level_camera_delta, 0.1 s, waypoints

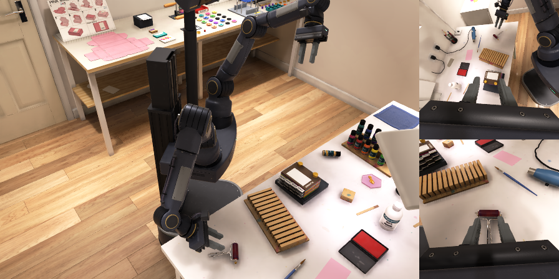R 36 982 638, 74 67 7, 9 0 -100, 33. L 362 561 1139, -19 74 -64, -68 37 63, 36. Base. Camera 1826, 0 64 77, 100 0 0

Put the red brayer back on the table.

R501514504500500500500 L500500500500501500500 B500500500
